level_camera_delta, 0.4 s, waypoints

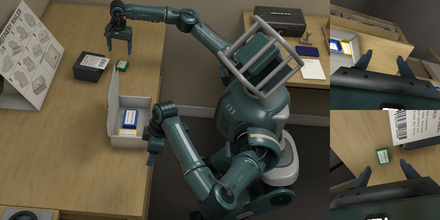R -169 1090 1428, 0 100 -1, -97 0 24, 82. L -14 1043 807, -20 98 2, -5 1 -100, 70. Base. Camera 2050, 2 72 70, 100 -3 0

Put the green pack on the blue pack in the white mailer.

R505584499501502500500 L500500500 B500500500
